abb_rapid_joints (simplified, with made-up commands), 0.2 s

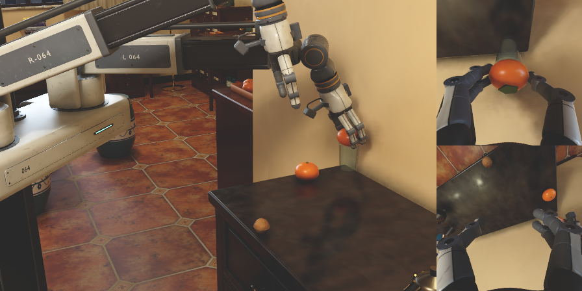R joints -20 109 190 1 -95 -93, 650 52 266, 23 10 -97, -39 92 0, 81, tips 0 -50 145, 12 48 147, -12 49 147. L joints 9 92 186 -14 -69 -60, 731 337 96, 33 29 -90, -61 79 3, 55, tips 0 37 146, 12 -34 146, -12 -36 146. Torso joints 665. Camera 903 -950 522, -36 87 -33, 93 37 -2
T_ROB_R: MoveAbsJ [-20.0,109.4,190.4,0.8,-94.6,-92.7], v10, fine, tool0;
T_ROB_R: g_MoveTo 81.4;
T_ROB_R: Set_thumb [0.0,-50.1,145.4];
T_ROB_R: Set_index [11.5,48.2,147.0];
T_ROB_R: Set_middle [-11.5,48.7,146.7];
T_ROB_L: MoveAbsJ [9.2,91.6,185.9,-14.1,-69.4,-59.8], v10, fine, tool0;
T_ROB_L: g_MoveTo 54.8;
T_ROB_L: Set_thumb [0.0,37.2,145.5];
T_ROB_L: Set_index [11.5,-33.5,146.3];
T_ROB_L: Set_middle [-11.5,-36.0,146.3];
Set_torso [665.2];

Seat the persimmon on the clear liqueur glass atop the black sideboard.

T_ROB_R: g_MoveTo 81.7;
T_ROB_R: Set_thumb [0.0,-50.3,145.3];
T_ROB_R: Set_index [11.5,48.5,147.0];
T_ROB_R: Set_middle [-11.5,49.3,146.7];
T_ROB_L: MoveAbsJ [9.2,91.4,185.8,-14.1,-69.3,-59.8], v20, fine, tool0;
T_ROB_L: g_MoveTo 40.2;
T_ROB_L: Set_thumb [0.0,31.9,144.9];
T_ROB_L: Set_index [11.5,-31.2,146.1];
T_ROB_L: Set_middle [-11.5,-31.6,146.3];
